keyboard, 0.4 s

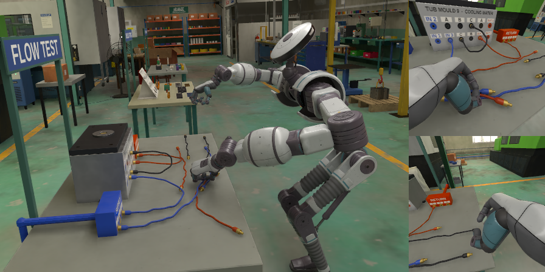R -53 467 2281, -18 84 -52, -94 0 33, 10, tips 24 37 133, 26 80 135, 9 54 93. L -31 654 1556, 6 82 56, 100 -1 -9, 0, tips 24 -47 134, 28 -66 136, 9 -55 89. Base. Camera 667, -1 28 96, 100 5 0

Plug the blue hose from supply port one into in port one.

L> r45 middle 0 0 -5
